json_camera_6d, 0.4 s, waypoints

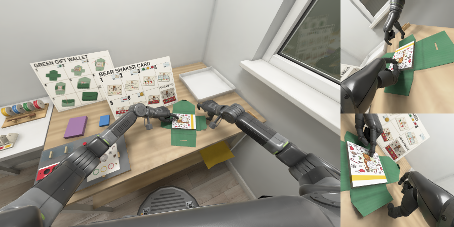R 204 -1 761, 0 34 94, -63 -73 27, 42, tips 20 8 117, 15 86 118, 6 44 74, -10 40 66, -21 39 59. L -16 49 766, 24 52 82, -88 47 -4, 0, tips 32 -78 95, 29 -111 121, 5 -40 64, -10 -37 58, -22 -37 54. Base. Head -7 50. Camera 1429, 0 -63 -78
{"right": {"position": [0.204, -0.001, 0.761], "rotation": [-0.778, 0.590, -0.216, -0.628, -0.731, 0.267], "gripper": 0.042, "thumb": [0.020, 0.008, 0.117], "index": [0.015, 0.086, 0.118], "middle": [0.006, 0.044, 0.074], "ring": [-0.010, 0.040, 0.066], "little": [-0.021, 0.039, 0.059]}, "left": {"position": [-0.016, 0.049, 0.766], "rotation": [0.407, 0.710, -0.574, -0.881, 0.471, -0.043], "gripper": 0.000, "thumb": [0.032, -0.078, 0.095], "index": [0.029, -0.111, 0.121], "middle": [0.005, -0.040, 0.064], "ring": [-0.010, -0.037, 0.058], "little": [-0.022, -0.037, 0.054]}, "base": [0.000, 0.000, 0.000], "head": [-0.115, 0.879]}

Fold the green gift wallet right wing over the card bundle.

{"right": {"position": [0.188, 0.009, 0.777], "rotation": [-0.785, 0.582, -0.214, -0.620, -0.738, 0.267], "gripper": 0.042, "thumb": [0.015, 0.008, 0.117], "index": [0.015, 0.086, 0.118], "middle": [0.006, 0.043, 0.073], "ring": [-0.010, 0.040, 0.065], "little": [-0.021, 0.040, 0.059]}, "left": {"position": [-0.019, 0.060, 0.774], "rotation": [0.403, 0.713, -0.574, -0.894, 0.441, -0.081], "gripper": 0.000, "thumb": [0.032, -0.078, 0.095], "index": [0.029, -0.096, 0.124], "middle": [0.005, -0.040, 0.064], "ring": [-0.010, -0.038, 0.058], "little": [-0.022, -0.037, 0.054]}, "base": [0.000, 0.000, 0.000], "head": [-0.115, 0.879]}
